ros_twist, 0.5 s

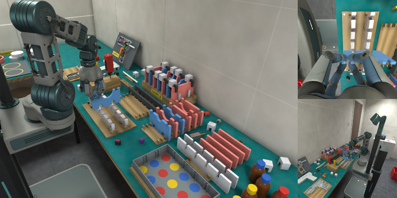R 293 -12 147, 0 0 -100, 70 -72 0, 15, tips 0 -16 156, 17 0 156, 0 18 156, -17 0 156. Base. Camera -9 -923 699, 48 70 -53, 83 -56 1

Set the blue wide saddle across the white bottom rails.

twist: {linear: {x: -0.005, y: 0.001, z: -0.074}, angular: {x: 0.00, y: 0.02, z: 0.00}}
gripper: {position: 0.001}
thumb: {thumb_x: 0.000, thumb_y: 0.000, thumb_z: 0.000}
index: {index_x: 0.000, index_y: 0.000, index_z: 0.000}
middle: {middle_x: 0.000, middle_y: 0.000, middle_z: 0.000}
ring: {ring_x: 0.000, ring_y: 0.000, ring_z: 0.000}
cmd_vel: {linear: {x: 0.000, y: 0.000}, angular: {z: 0.000}}
